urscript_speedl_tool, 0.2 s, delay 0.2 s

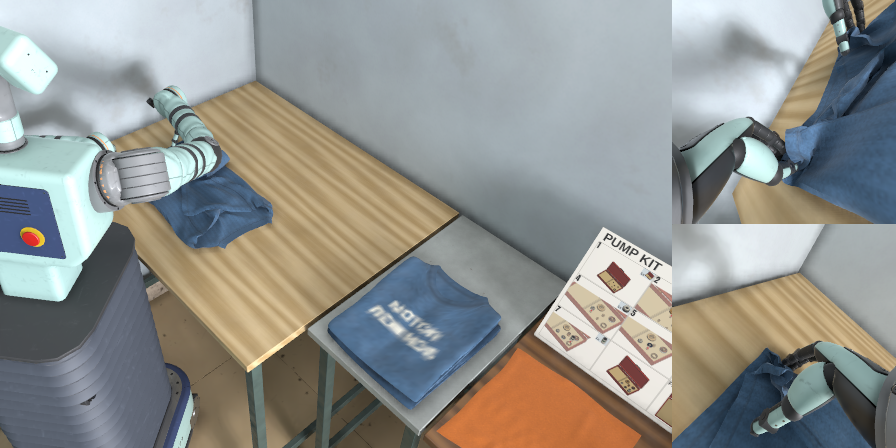R -412 1138 1529, -27 96 -4, 63 21 75, 76, tips 13 -5 105, 18 84 106, 4 84 105. L -593 1143 1387, -4 99 13, 23 14 -96, 0, tips 14 -34 103, 18 -46 105, 4 -46 104. Base. Camera 1174, 3 69 72, 100 -5 0

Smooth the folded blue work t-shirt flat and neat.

speedl(in_tool([-0.001, 0.015, 0.002, 0.00, 0.00, 0.00]), a=5) # right
rq_move(48) # right
set_thumb([0.000, 0.005, 0.001]) # right
set_index([0.000, -0.018, 0.001]) # right
set_middle([0.000, -0.010, 0.000]) # right
speedl(in_tool([0.000, 0.000, 0.000, 0.00, 0.00, 0.00]), a=5) # left
rq_move(255) # left
set_thumb([0.000, 0.000, 0.000]) # left
set_index([0.000, 0.000, 0.000]) # left
set_middle([0.000, 0.000, 0.000]) # left
set_base([0.000, 0.000, 0.00])
